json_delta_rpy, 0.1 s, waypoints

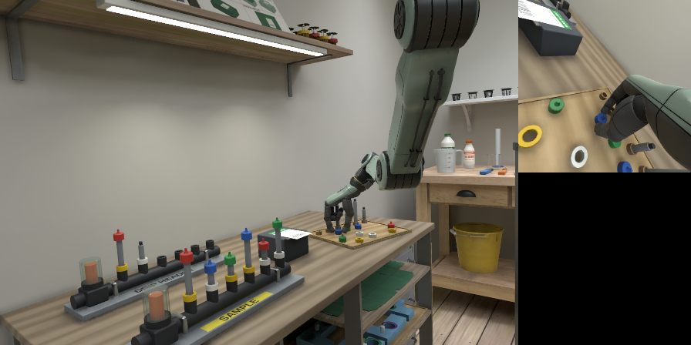R 391 -564 29, 3 0 -100, 100 6 3, 12, tips 20 34 149, 21 78 151, 8 52 89, -13 49 79. Base. Camera 102 762 378, 40 -91 -10, -92 -40 -6

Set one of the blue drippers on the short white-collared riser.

{"arm": {"position": {"x": 0.3, "y": 0.3, "z": 0.8}, "grip": 0.06, "thumb": {"thumb_x": 0.0, "thumb_y": 3.5, "thumb_z": -1.4}, "index": {"index_x": 0.2, "index_y": -5.3, "index_z": -0.8}, "middle": {"middle_x": -0.3, "middle_y": 0.4, "middle_z": -0.4}, "ring": {"ring_x": 0.0, "ring_y": 0.2, "ring_z": -1.5}}, "base": {"forward": 0.1, "left": 0.0, "turn_left": 0.0}}
